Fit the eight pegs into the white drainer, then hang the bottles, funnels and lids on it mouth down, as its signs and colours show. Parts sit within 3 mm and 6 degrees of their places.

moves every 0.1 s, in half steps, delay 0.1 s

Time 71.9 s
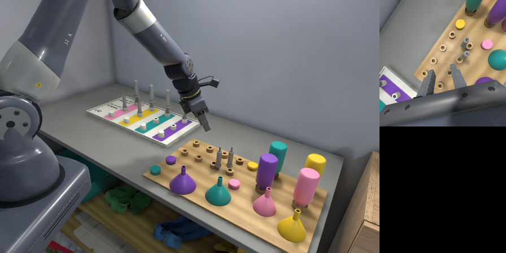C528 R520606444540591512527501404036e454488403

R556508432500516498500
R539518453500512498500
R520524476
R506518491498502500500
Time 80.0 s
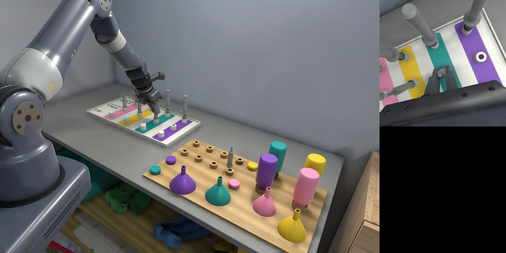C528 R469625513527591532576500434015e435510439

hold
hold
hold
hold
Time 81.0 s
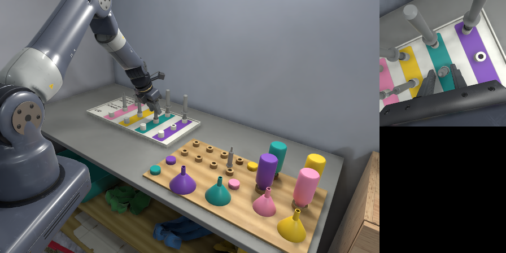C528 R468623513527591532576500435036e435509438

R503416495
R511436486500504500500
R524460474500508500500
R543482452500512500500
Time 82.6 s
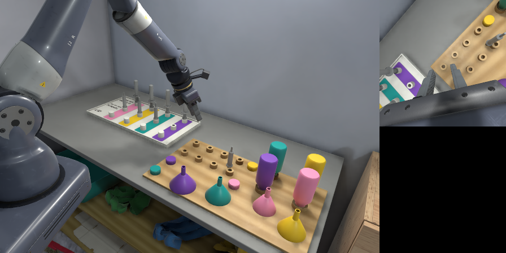C528 R513606463538591517540501408036e452491411

R571502419500520498500
R571502417500520500500
R568500421500520500500
R561500427498518500500
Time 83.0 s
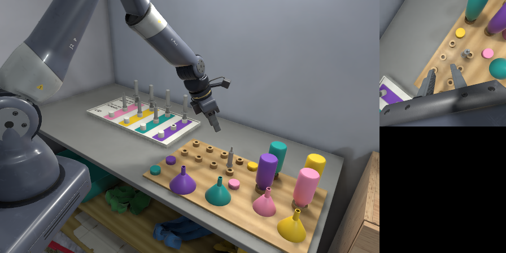C528 R529607446541591511525500403036e460492404

R553504436498516500500
R536516459500512498500
R517526479
R506518493500502500500
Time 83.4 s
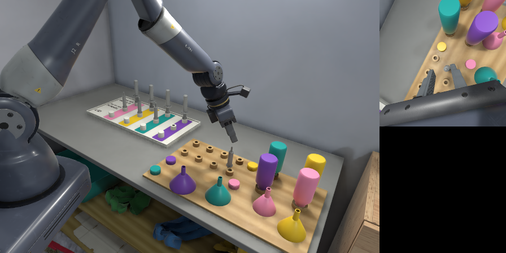C528 R540608433542591506514500401036e466494399

hold
hold
hold
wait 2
R496500501
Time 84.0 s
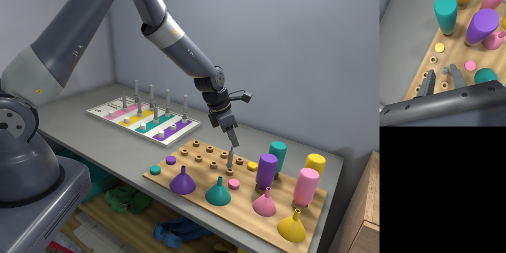C528 R541611432542591505513500401036e468496399

hold
hold
R500498500
hold
R498502500
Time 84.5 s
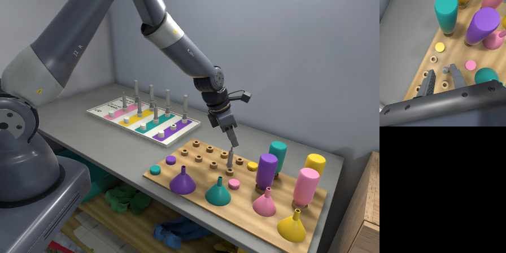C528 R541611432542591505513500401036e468496399

R500522500
R502544500
R500556500
R498556500
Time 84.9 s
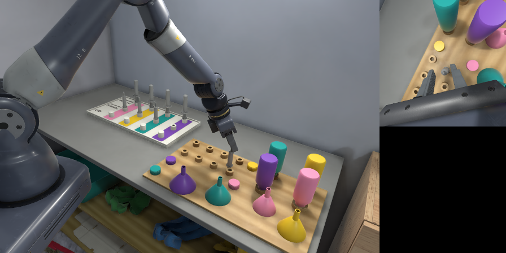C528 R541617432542591505513500401036e470498401

R498546500
R498534500
R498516500
hold
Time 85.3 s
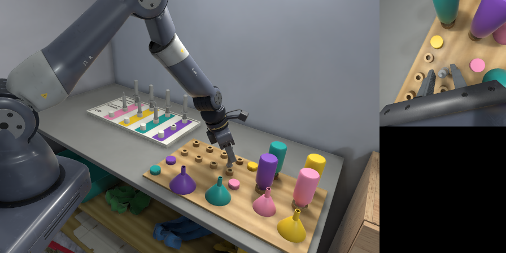C528 R541627432542591505513500401036e474505403

hold
R498498498500500500464
hold
hold
hold
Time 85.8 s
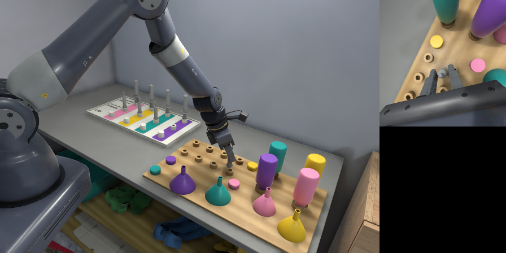C528 R541627432542591505513500401022e474505404

hold
hold
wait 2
R500484500
R498468502
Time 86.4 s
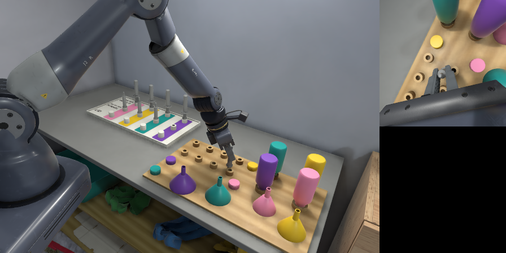C528 R541627432542591505513500401015e474505404

R487462512500496500500
R476466527500492500500
R460472553500488500500
R446482572500484500500
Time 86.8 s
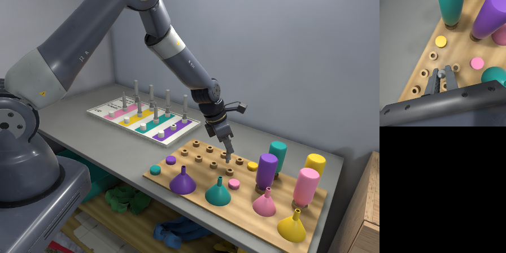C528 R539620435542591507515500401015e470500403

R436488580500480500500
R433492582500478500500
R435492582502480500500
R435492584502480500500
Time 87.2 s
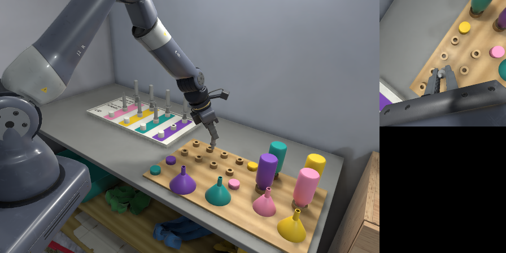C528 R526617452541591512529500404015e462498410

R435492584500480500500
R436492580500480500500
R436492580502478500500
R435492582502478500500
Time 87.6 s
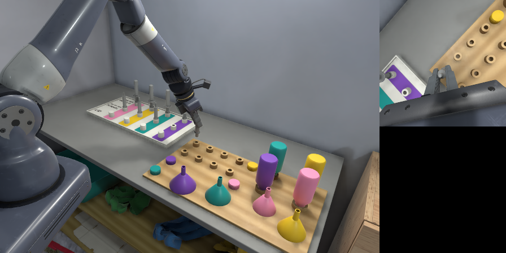C528 R512616470538591518543500410015e455498418

R435492582500480500500
R436492580500480502500
R439496575500482502500
R447502564502484500500
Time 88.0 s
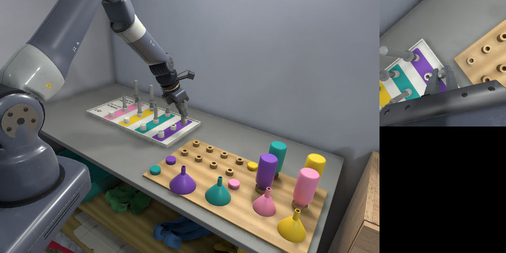C528 R497614488535591524557500418015e447500425

R464514541502488500500
R481522522
R492514509500498500500
R498504502
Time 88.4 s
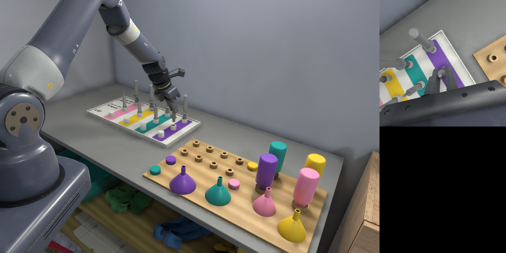C528 R489617499532591527564500423015e444503430

hold
hold
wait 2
R501498496
hold
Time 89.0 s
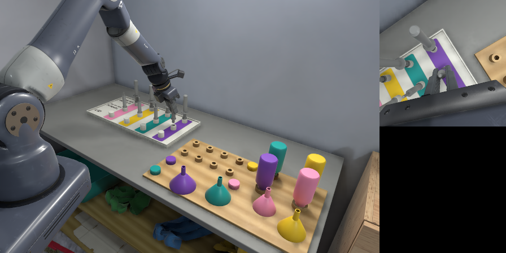C528 R489618499532591527564500423015e444504431

R501498496
hold
hold
R500506500
R500516500
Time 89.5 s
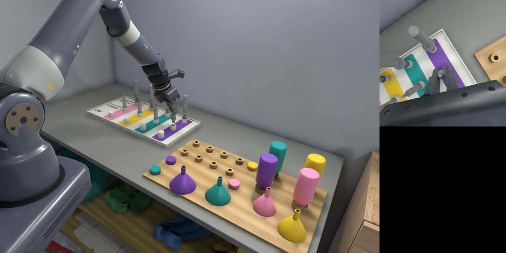C528 R489618499532591527564500423015e444504430

R500520498
R500520498
R498522498
R500524498
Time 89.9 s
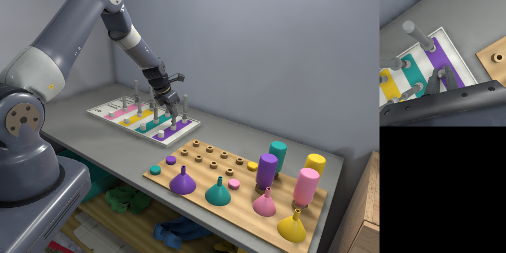C528 R489622499532591527564500423015e445506432

R498524498
R498524498
R498516498
hold
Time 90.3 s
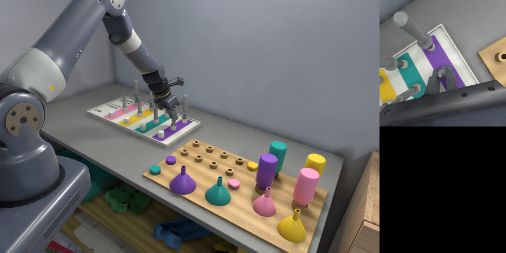C528 R489625499533590527564500423015e445509434

R501516496500500500500
hold
hold
R500506498
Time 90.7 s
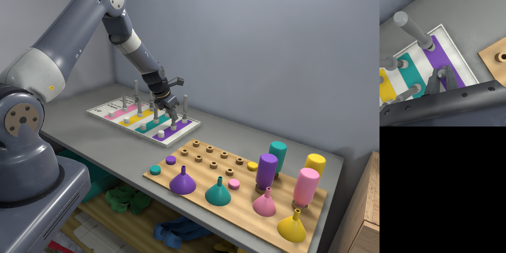C528 R489625499533590528564500423015e446509434

R500498498
R500496498
hold
hold
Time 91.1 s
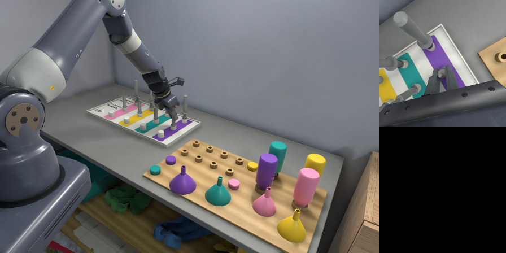C528 R489625499532591527564500423015e445508433

R500496498500500500521
hold
hold
hold
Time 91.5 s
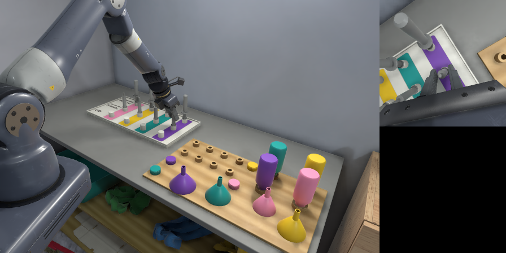C528 R489625499532591527564500423031e446508433

hold
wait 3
R498470498
R500440498
R503412495
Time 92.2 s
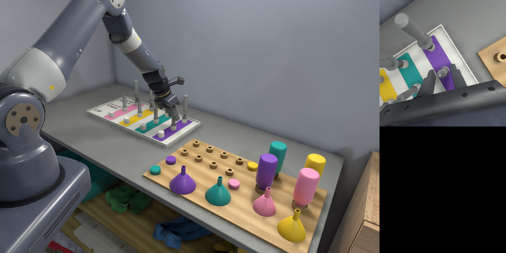C528 R489623499532591527564500423036e445507432

R509404488500502500500
R525420471500506498500
R543444452500512498500
R561472433502516498500
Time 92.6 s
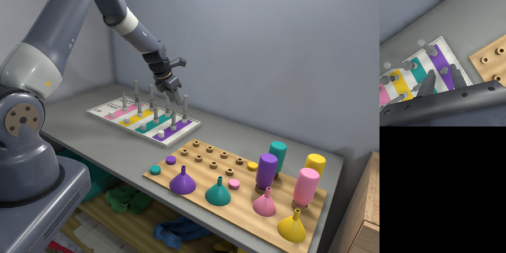C528 R492604496534590527563500422036e442496424

R570488421503518497533
R578496414503520497500
R578498412501522496500
R578498412501522496500
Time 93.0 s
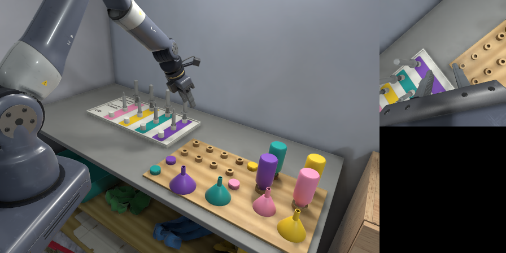C528 R506600480538589524552501414048e447492415

R576496414501520496500
R573498416501520496500
R576498414501520496500
R575498416501520496500
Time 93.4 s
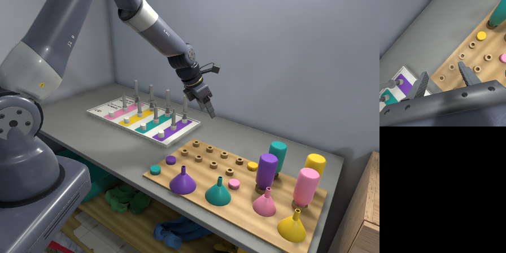C528 R523600462544588518537500407069e454491408

R575498416501520496500
R575498416501520496500
R576496414501520494500
R574496414499520494500
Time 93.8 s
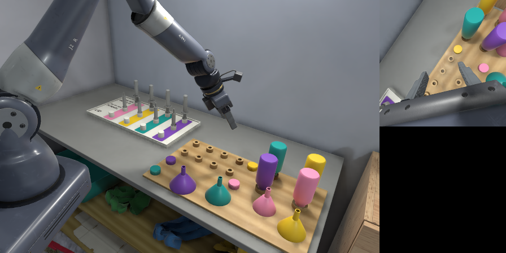C528 R540600443548587512523501403069e462492401

R571498415499520496500
R576498412501522496500
R576496414501520496500
R573496416499520496500
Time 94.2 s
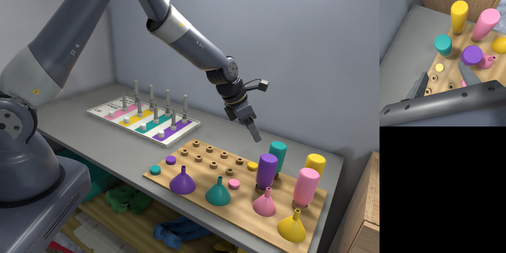C528 R557600424552585504508501400069e469494394

R573498416499520496500
R574498414499520494500
R571496415499520494500
R566498420499520496500
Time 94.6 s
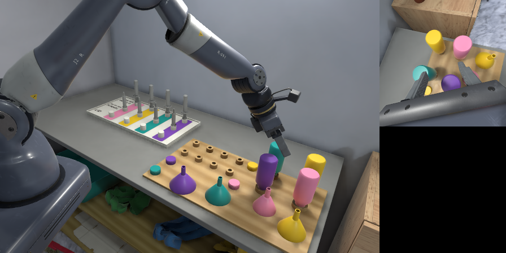C528 R574600406555583496493500400069e477500387

R560502429499518496500
R541514452498512498500
R522522472498506498500
R508516491
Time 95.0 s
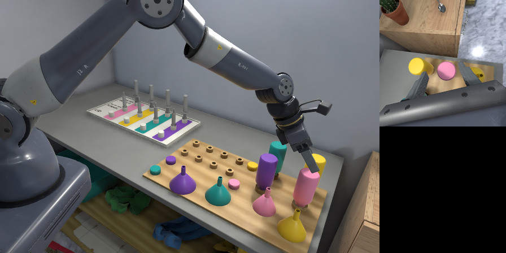C528 R587602391556582489480500402069e486508382

R500504498
hold
hold
hold
